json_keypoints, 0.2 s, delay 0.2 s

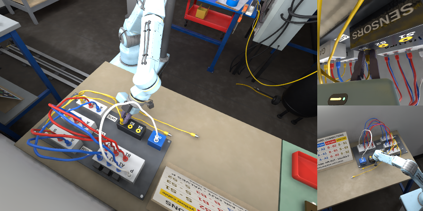R 577 287 74, 55 -21 -81, 35 94 0, 12. Camera 833 500 665, -54 -17 -82, -43 90 9
{"arm": {"points": [511.4, 311.6, 171.5, 571.8, 271.8, 74.4, 583.1, 301.9, 74.4]}}

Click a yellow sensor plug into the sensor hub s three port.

{"arm": {"points": [511.3, 310.8, 169.6, 569.2, 264.8, 72.4, 585.1, 307.3, 72.4]}}
